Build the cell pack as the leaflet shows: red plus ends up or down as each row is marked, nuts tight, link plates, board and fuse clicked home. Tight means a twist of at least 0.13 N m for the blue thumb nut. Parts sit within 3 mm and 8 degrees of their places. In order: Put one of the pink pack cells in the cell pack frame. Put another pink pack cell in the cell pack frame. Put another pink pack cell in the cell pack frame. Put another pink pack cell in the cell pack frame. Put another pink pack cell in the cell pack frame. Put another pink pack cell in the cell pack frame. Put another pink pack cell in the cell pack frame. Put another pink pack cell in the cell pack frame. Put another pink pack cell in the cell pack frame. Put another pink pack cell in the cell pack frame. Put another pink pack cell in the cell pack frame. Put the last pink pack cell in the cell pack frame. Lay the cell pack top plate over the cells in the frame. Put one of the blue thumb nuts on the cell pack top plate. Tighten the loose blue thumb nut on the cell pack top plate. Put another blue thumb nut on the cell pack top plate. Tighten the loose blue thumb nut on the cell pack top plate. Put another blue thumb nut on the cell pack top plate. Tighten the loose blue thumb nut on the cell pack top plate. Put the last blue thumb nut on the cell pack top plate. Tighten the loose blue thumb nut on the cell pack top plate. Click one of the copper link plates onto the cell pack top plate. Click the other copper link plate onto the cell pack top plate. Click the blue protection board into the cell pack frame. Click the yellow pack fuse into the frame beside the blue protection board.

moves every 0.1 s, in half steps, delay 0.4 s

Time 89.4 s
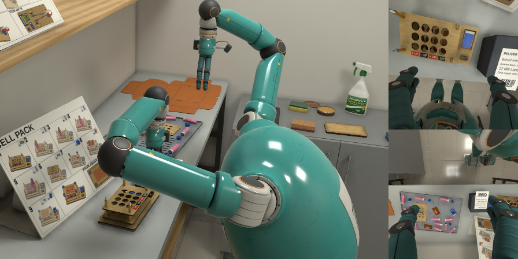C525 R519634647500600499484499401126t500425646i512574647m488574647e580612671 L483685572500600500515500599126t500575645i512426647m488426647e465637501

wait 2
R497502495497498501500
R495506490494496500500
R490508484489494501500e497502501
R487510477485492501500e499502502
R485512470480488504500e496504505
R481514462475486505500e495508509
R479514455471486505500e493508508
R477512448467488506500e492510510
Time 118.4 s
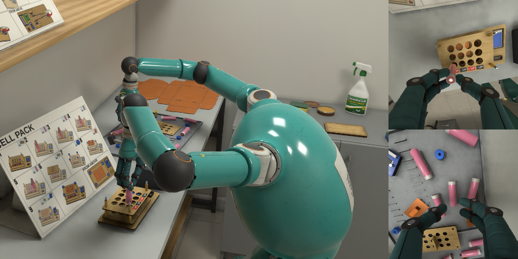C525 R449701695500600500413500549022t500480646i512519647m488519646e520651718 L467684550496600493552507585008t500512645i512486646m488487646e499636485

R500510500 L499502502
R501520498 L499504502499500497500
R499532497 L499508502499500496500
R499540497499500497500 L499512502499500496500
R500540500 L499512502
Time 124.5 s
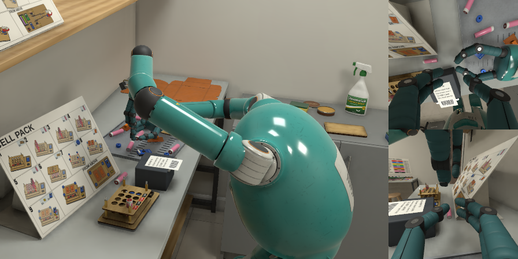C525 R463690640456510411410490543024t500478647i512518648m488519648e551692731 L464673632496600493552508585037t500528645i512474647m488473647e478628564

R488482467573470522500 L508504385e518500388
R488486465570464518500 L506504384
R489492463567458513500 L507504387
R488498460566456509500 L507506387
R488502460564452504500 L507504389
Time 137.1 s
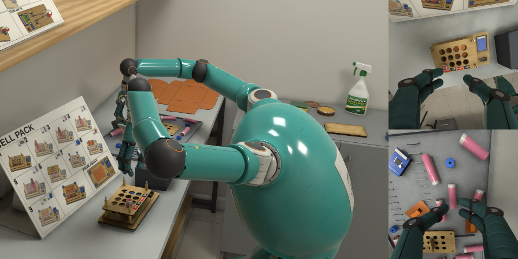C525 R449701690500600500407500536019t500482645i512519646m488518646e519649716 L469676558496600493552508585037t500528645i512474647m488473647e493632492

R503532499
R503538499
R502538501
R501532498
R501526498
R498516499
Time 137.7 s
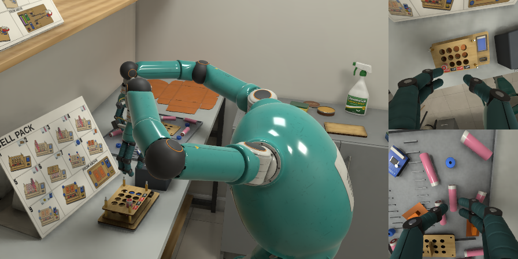C525 R449705690500600500407500536019t500482646i512517647m488518647e519651716 L469676558496600493552508585037t500528645i512474647m488473647e493632492

R500508500
hold
Rt500499500
hold
Rt500504500i500496500m500496500
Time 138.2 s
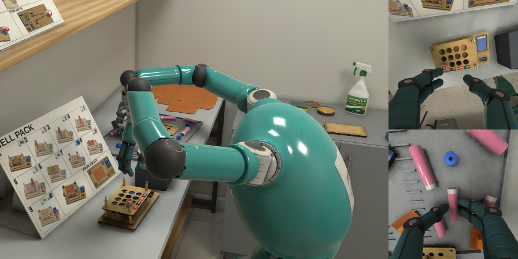C525 R449713689500600500407500536019t500482646i512517647m488518647e519654717 L469676558496600493552508585037t500528645i512474647m488473647e493632492

Ri500495500m500495500
Ri500495500m500495500
Rt500502499i500498499m500498499
Rt500506497i500496498m500496498
Rt500511496i500493497m500493497
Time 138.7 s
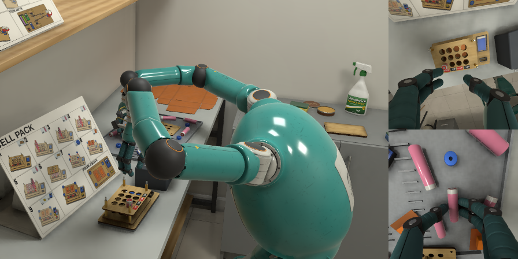C525 R449713689500600500407500536017t500483645i512517647m488517647e519654717 L469676558496600493552508585037t500528645i512474647m488473647e493632492

Rt500511495i500492497
Rt500511496i500492497m500492497 L499500502
R497498501 L498498512
R499490502499500502500i500491497 L498496527
R500476500492500506500 L497492549
R502462501484502510500e522482518 L494488570
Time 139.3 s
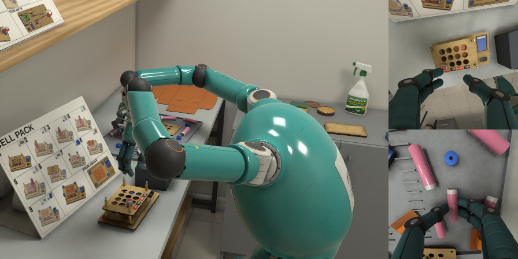C525 R450713689500600500407500536013t500485645i512515647m488515647e519654717 L469676558496600493552508585037t500528645i512474647m488473647e493632492

R505448497472504514500 L494486582
R508436488462504521500 L494486584
R512430475455504523500 L494486584
R515422461450504526500 L494486584
R519422449448504525500 L494486584
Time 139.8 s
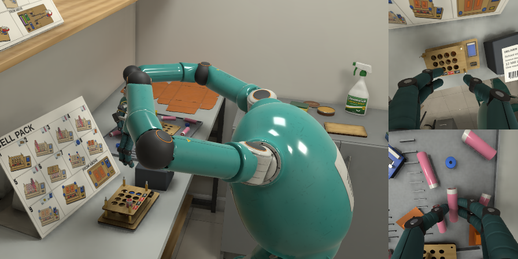C525 R449707689495599492407498537013t500485645i512515647m488515646e522653719 L468674570496600493552508585037t500528645i512474647m488473647e487631501

R520422444448504525500 L494486584e484486583
R522426440448502525500e558500527 L494486584e497470581
R522434438446502524500 L494486584e503468583
R522454432446502524500 L494484584e504474583
R522482425446502524500 L494488584
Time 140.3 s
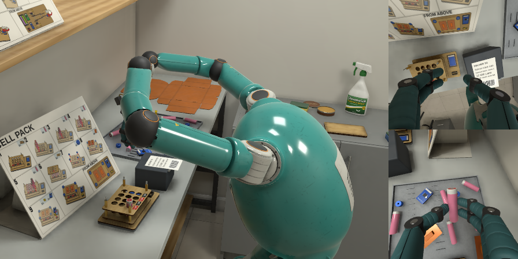C525 R452687678472583451410494543013t500485645i512515647m488515646e537651729 L466670594496600493552508585037t500528645i512474647m488473647e478628523

R522510419444500524500 L492486584
R523534415446500523500 L494486584
R522542421451502520500e501620496 L494486582
R517538434458502518500e501642485 L494490578
R513528454468500513500e500622479 L494500563
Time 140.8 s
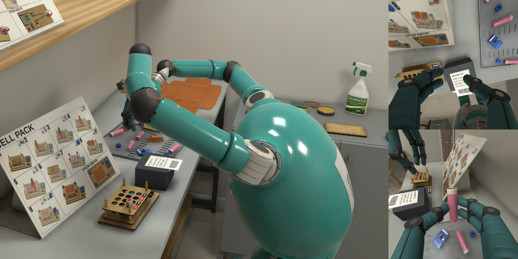C525 R458674659455542421412495548013t500485645i512515647m488515646e551654735 L464666617496600493552508585037t500528645i512474647m488473647e478622546

R507518471480500508500e500584479 L496510545
R503508484e500542487 L497514522
R502502494497500501500e499514496 L500514506
L500510500
hold
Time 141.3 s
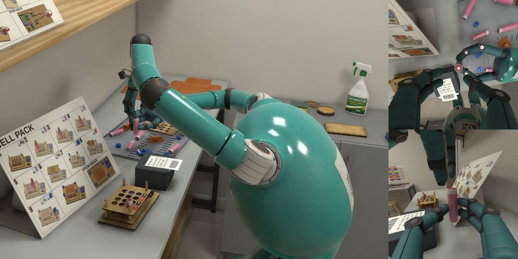C525 R462682641450503413413500550013t500485645i512515647m488515646e553684734 L463664637496600493552508585037t500528645i512474647m488473647e483622569

hold
hold
L498504499501500498500t500496500i500504500m500504500
L498508499t500495500i500505500m500505500
L498514499t500495500i500505500m500505500
L498518499t500495500i500505500m500505500
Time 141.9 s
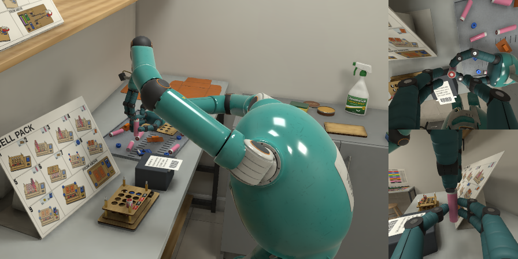C525 R462682640450500413413500550013t500485645i512515647m488515646e553689732 L462666639495600493552508585037t500528645i512474647m488473647e483624572

L498518499t500495500i500505500m500505500
L500514500t500495500i500505500m500505500
L500510500t500495500i500505500m500505500
L500506500t500495500i500505500m500505500
Lt500495500i500505500m500505500
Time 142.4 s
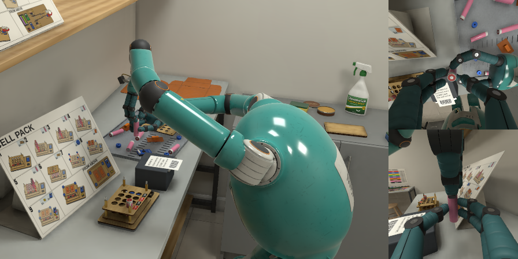C525 R462682640450500413413500550013t500485645i512515647m488515646e553689732 L462669638496600493552508585025t500521645i512480647m488479647e482625571

Lt500495500i500505500m500505500
Lt500499500i500505500m500500499
Lt500501500i500505500
Lt500495498i500503499m500505498
Lt500491497i500504498m500508498
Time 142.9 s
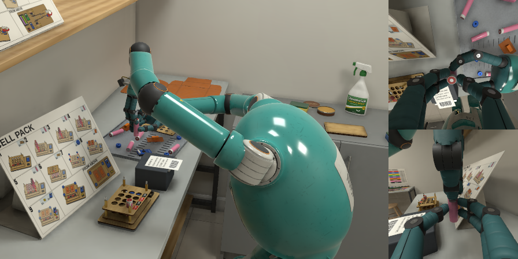C525 R462682640450500413413500550013t500485645i512515647m488515646e553689732 L462671638496600493552508585012t500515646i512487647m488485647e481626571

Rt500508497i500494498m500494498 Lt500490496
Rt500503499i500498499m500498499 Li500504498
Rt500499500i500501500m500501500 Lt500492497i500505498m500508498
Rt500498500i500502500m500502500
Rt500497500i500503500m500503500
